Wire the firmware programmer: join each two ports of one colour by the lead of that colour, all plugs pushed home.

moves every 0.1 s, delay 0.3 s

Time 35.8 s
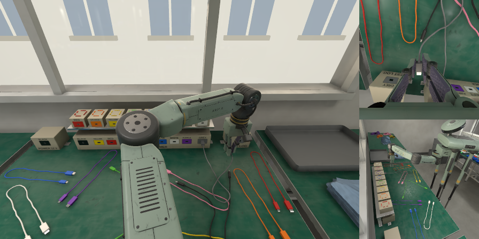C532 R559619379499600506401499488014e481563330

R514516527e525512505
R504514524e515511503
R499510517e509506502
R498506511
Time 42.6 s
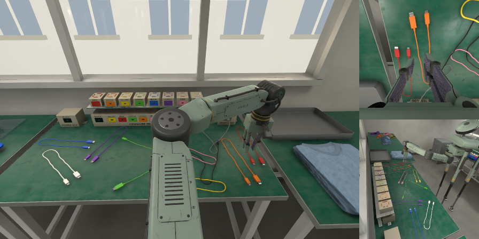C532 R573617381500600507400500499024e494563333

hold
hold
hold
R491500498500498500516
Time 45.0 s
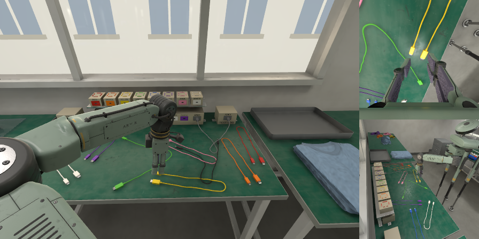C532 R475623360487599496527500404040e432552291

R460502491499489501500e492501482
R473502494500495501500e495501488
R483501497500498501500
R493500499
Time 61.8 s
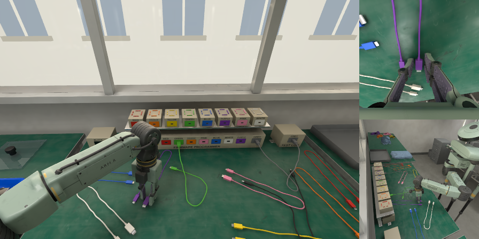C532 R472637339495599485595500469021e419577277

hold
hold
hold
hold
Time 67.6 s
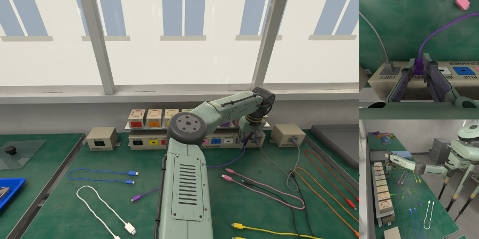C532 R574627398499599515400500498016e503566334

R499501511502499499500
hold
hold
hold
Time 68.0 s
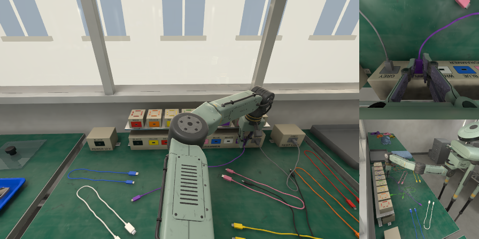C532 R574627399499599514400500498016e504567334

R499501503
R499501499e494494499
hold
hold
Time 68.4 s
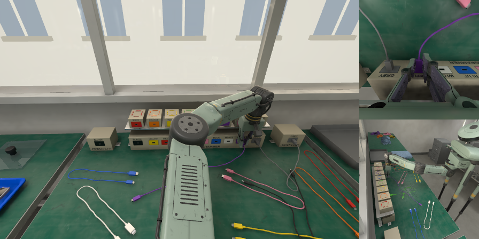C532 R574627400500599514400500497016e505567334

hold
R499500499500500501510
hold
hold
R499500499
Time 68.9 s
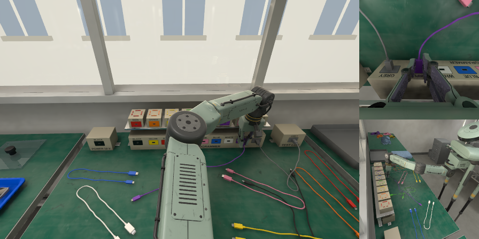C532 R574626399500599516400501497016e503565333

hold
hold
hold
hold
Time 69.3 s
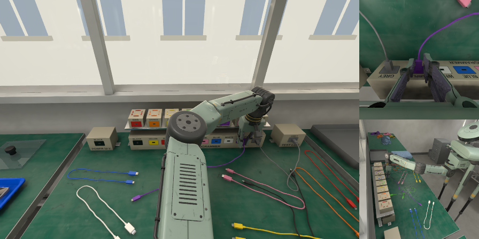C532 R574626399500599516400500497024e503565334

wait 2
R500494498
R500488494
R501482483
R501481473
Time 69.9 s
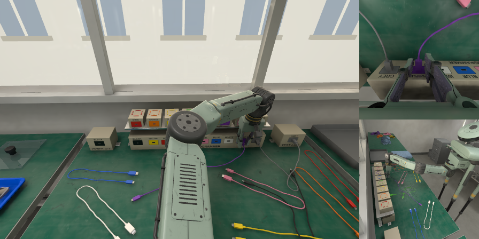C532 R574626399499599516400500497026e503565333

R501484467e483484495
R500491467e484486495
R501495473e488491496
R500498484e493496498
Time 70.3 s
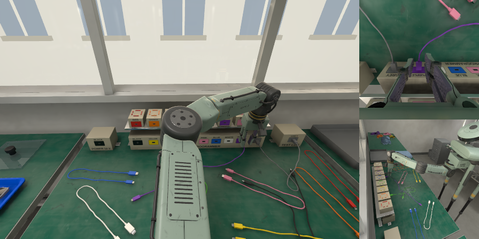C532 R574620392500599516400500497026e499561332

R500499492e497498499
R500500498e500500500
hold
hold
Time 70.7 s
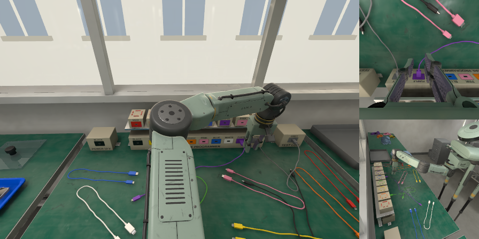C532 R574617380500599516400500497026e493557331

hold
B500498500
B501494500
B502489500
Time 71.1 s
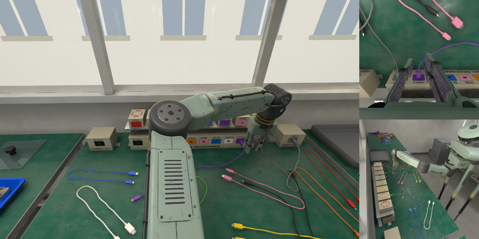C532 R574617380499599516400500497026e493556331

B502485500
B503482500
B503478500
B504474500
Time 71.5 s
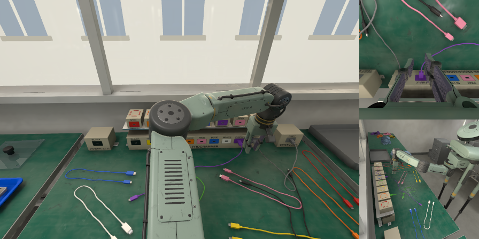C532 R574617380500599516400500497026e493556331

B505471499
B505467499
B505465500
B506462500
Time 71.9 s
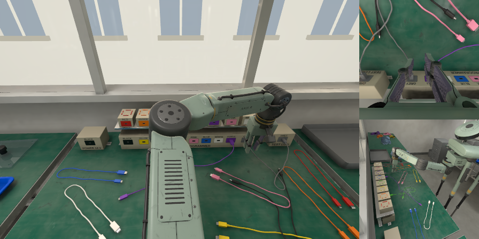C532 R574617380500599516400500497026e492557331

B507461500
B507459500
B506457500
B506457499
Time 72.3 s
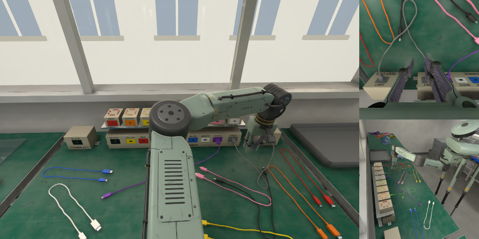C532 R574617380499599516400500497026e491557331

B507457499
B507457500
B507456500
B507458500
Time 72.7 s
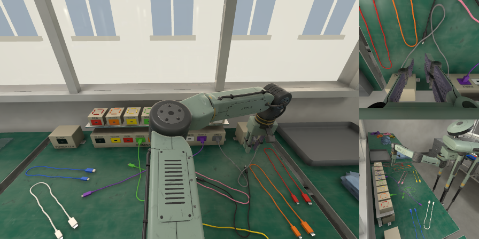C532 R574617380499599516400500497026e491557331

B506460500
B506462500
B506463499
B505465499
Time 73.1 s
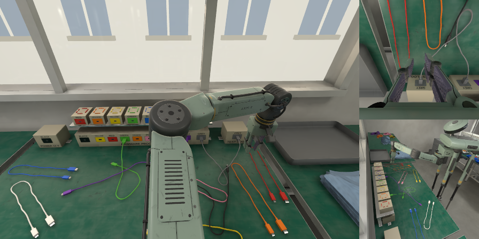C532 R574617380499599516400500497026e491557331

B505468500
B505471500
B504474500
B503477500
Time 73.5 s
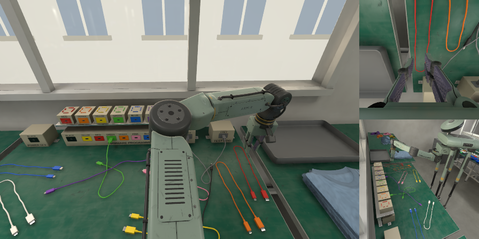C532 R574617380499599516400500497026e491556331

B503481500
B502486500
B502490500
B501495500
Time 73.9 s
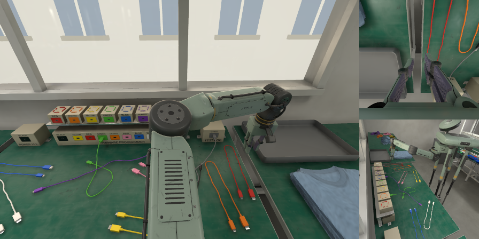C532 R574617380499599516400500497026e493557331

hold
hold
hold
hold
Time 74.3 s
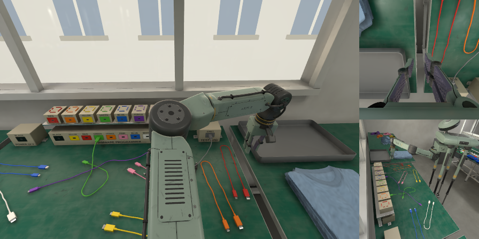C532 R574617380499599516400500497026e493556331

R492500498500501500514
R480501495500502500500
R466501491500505500500
R453501488500508500500e452496487
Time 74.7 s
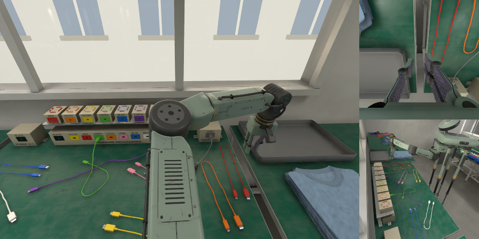C532 R573617380499599516400500498027e492556330

R445501486500510500500e445496481
R441502484499512500500e443499476
R441502484499514500500e444502472
R441502485499515500500e446506469
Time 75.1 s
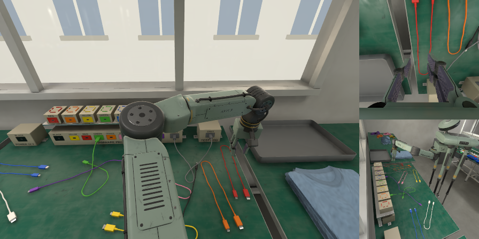C532 R557618376501599516400500506040e479556327

R441502485499517500500e449508466
R442502485499518501500e452510463
R443502485499519501500e457512462
R443502485499519500500e461514460
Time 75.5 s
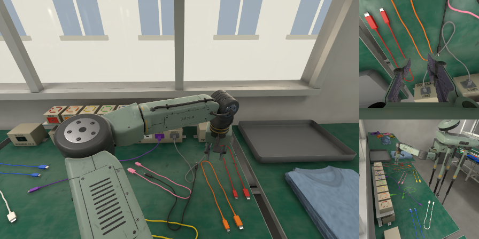C532 R531618369505599516404500528040e453556315

R443502486500520500500e465514458
R442502486500521501500e469515458
R445502486499521501500e475514461
R445502486499521501500e478515461
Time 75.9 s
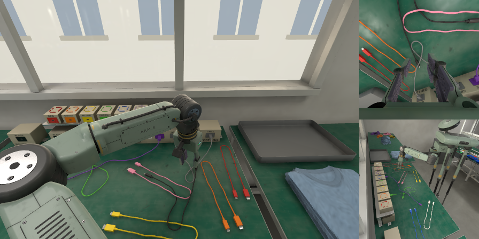C532 R506619362509599513416500554040e434562298

R445502486500521500500e482515463
R445502486500522500500e485514464
R445502486500522501500e489513469
R445503486499522501500e491511471
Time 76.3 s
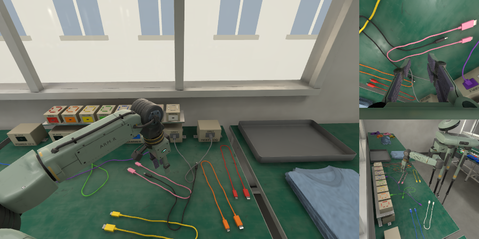C532 R481620356512599510437500578040e421568280

R446502486499522501500e493509474
R444502486500522501500e495509478
R444502487500522501500e496508480
R444502486500522501500e498505485
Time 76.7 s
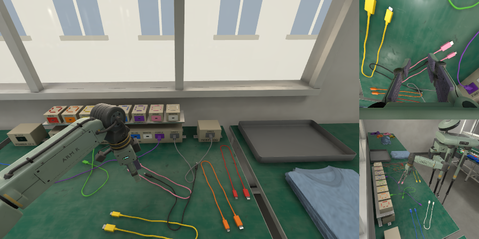C532 R457621350515599506466500594040e416574265

R445502486500521501500e498503487
R445501486500520500500e499502490
R444501486500520500500e500492492
R442503485500519501500e500487495
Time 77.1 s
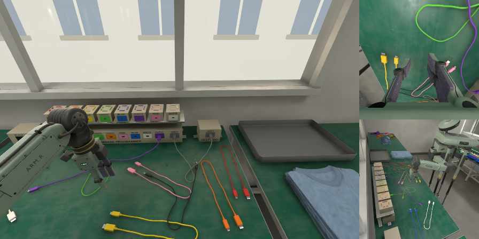C532 R433621344516599501498500600040e414577256

R442500486500518502500e501486497
R442502485500517501500e501494502
R442503486500516501500e501501506
R441502486500515501500e501498513
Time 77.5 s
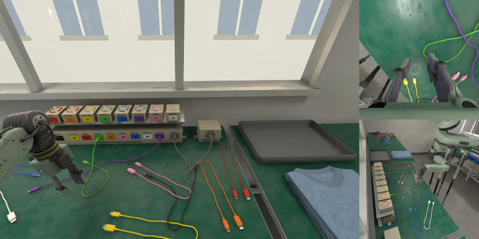C532 R408623337516599496527500596040e414577252

R442502486500513501500e502497517
R444501486500511501500e503497522
R452502488500509502500
R461502491500506502500
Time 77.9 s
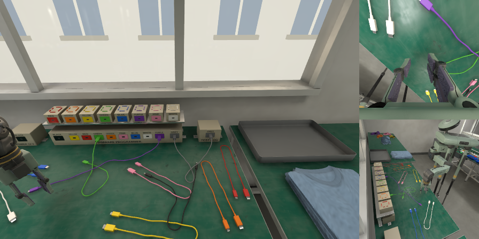C532 R379624330515599492550499587040e414575257

R474500496
R484500498
R493500500500501501500
hold
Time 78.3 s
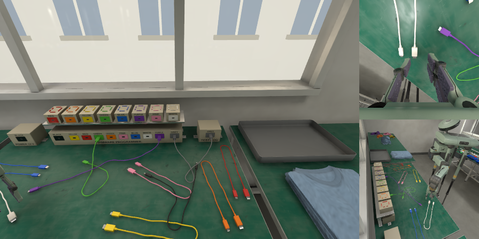C532 R363624326514599491557499582040e416574265

hold
hold
hold
R500508500500501501487
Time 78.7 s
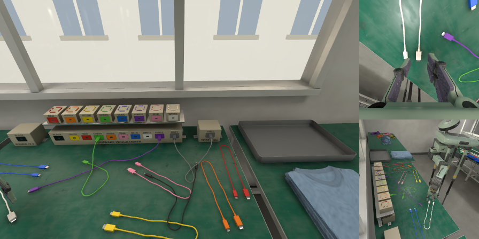C532 R360624325513599491558499582040e417574269

R500517500500502501500
R500523500500503500500
R500523500500503500500
R500520499
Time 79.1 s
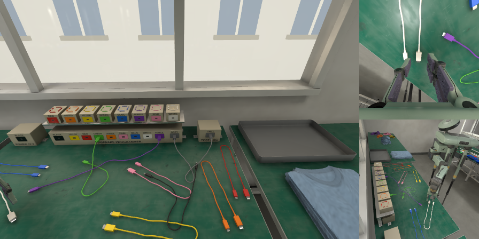C532 R360628325512599491559500581032e416576267

R500515500
R500508500
R500504500
hold
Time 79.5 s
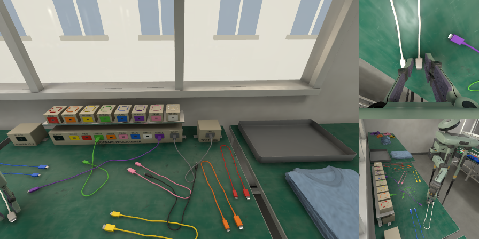C532 R360636325512599490561500579027e416580267

R500501500500500500473
hold
hold
hold
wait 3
